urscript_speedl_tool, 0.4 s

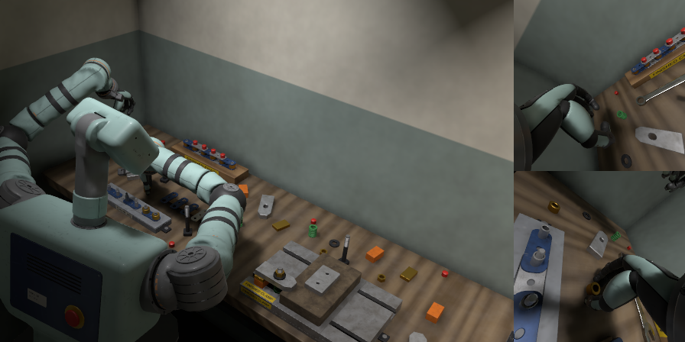R -290 927 1307, 0 100 0, -21 0 98, 27, tips 13 19 104, 17 59 106, 3 59 105. L -370 769 1446, 0 100 0, -39 0 -92, 16, tips 14 -20 91, 14 -59 92, 5 -37 63. Base. Camera 942, 2 55 84, 100 -4 0

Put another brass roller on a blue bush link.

speedl(in_tool([0.000, 0.000, 0.000, 0.00, 0.00, 0.00]), a=5) # right
rq_move(214) # right
set_thumb([0.000, 0.013, 0.000]) # right
set_index([0.000, -0.021, 0.000]) # right
set_middle([0.000, -0.016, 0.000]) # right
speedl(in_tool([0.000, 0.000, 0.000, 0.00, 0.00, 0.00]), a=5) # left
rq_move(205) # left
set_thumb([0.000, 0.000, 0.000]) # left
set_index([0.000, 0.000, 0.000]) # left
set_middle([0.000, 0.000, 0.000]) # left
set_base([0.000, 0.000, 0.000])
